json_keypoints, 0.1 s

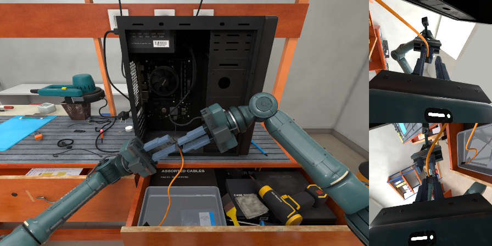R 482 0 1103, -11 89 -44, -7 -45 -89, 14. L 505 44 1087, 0 -88 48, 0 48 88, 26. Base. Head 0 29. Camera 120 0 1362, 88 0 -48, 0 -100 0
{"right": {"points": [494.6, -106.7, 1156.1, 482.9, 7.8, 1118.1, 480.6, -7.3, 1088.1]}, "left": {"points": [505.8, 149.0, 1028.9, 505.3, 55.0, 1106.9, 505.5, 32.9, 1067.0]}, "base": [0.0, 0.0, 0.000], "head": [0.001, 0.498]}

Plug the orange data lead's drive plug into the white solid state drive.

{"right": {"points": [498.5, -113.1, 1155.4, 482.2, 2.5, 1123.9, 482.0, -8.6, 1096.7]}, "left": {"points": [505.8, 149.2, 1029.1, 505.3, 55.2, 1107.0, 505.5, 33.1, 1067.1]}}
